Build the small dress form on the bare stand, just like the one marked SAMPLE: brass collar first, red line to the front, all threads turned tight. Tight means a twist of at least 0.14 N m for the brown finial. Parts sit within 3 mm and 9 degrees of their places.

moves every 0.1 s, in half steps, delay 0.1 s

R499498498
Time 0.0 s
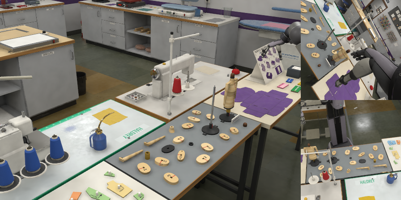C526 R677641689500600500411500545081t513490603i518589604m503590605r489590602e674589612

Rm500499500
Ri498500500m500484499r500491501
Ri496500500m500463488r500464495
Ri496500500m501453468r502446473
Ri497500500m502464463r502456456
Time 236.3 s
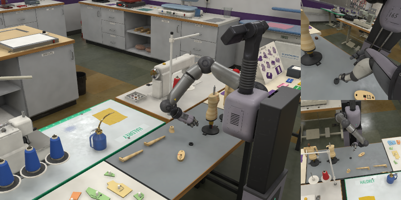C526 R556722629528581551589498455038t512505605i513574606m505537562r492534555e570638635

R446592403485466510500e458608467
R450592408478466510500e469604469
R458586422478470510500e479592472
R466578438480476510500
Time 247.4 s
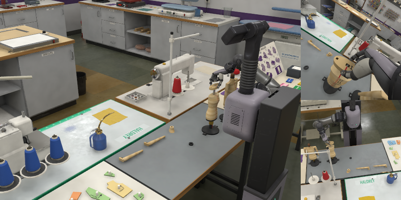C526 R596681680475592471427502568021t513515604i513561605m505538553r491536547e680681647

R500538500491500510500
R500552500491500510500
R499554498
R499546498t501517496i502483496
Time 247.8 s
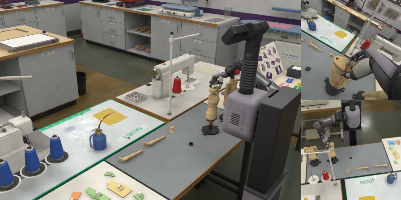C526 R596687680471590467427501568021t513515604i513561605m505538553r491536547e681684645

R497530499t500506499i500494499
R497518499t500499500i500501500
Rt500498500i500502500
Rt500497500i500503500
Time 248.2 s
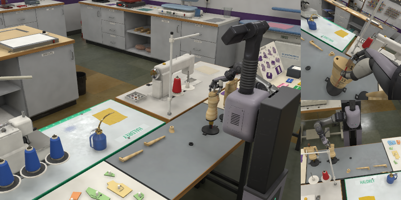C526 R596692680470589466427501568024t513514604i513563605m505538553r491536547e681687642

Rt500496500i500504500
Rt500492500i500509500m500499504r500499504
Rt500494500m500499506
Ri500505500m500499506r500500505
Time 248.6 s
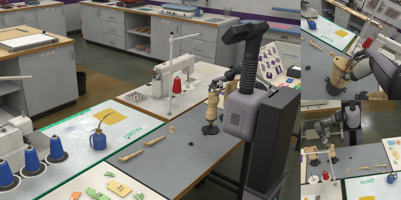C526 R596692680470589466427501568033t513508604i513570606m505537555r492535549e681687642

Rm500500505r500499505
hold
R501496502m500500502r500499503
R504484511
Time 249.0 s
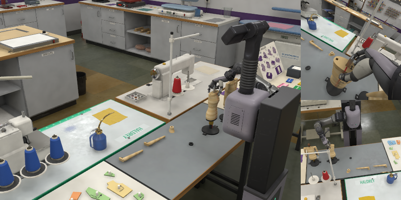C526 R596692680470589466427501568036t513506604i513573606m505537561r492534555e681687642

R506470528500502500500m500500501
R498466546501504497500
R483470558501506497500
R460476553503508497500
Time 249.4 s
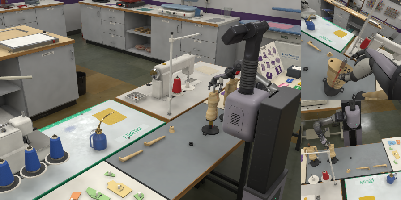C526 R597688685470589466428501569036t513506604i513573606m505537562r492534555e681685644

R436480539504510499500
R413480518504516499500t500506500i500495500r500500499
R398478502502518499500t500502500i500499500r501500500
R404480493502518499500t500508500i500493500m500500499r500500499
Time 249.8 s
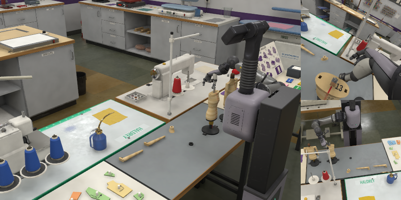C526 R587685691469590469432502573033t513508604i513570606m505537562r492534555e678675652

R417484490501516502500t500499500i500501500m499500500r500500501
R446490493501510502500m500500501
Rm500500501
hold
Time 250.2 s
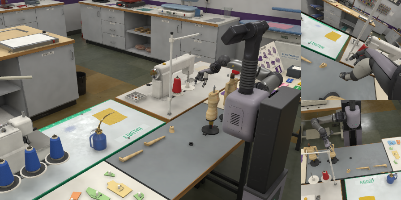C526 R574683690467590472438501578032t513508604i513570606m505537563r492534556e672662659

hold
hold
hold
B496502503
B488506508
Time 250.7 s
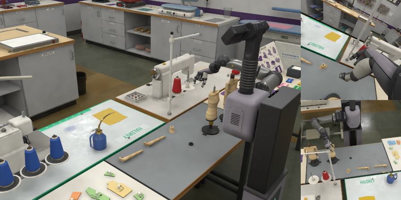C526 R574683690466590472438501578033t513508604i513571606m505537563r492534556e672662659

B479511514
B471516519
B463520524
B456523529
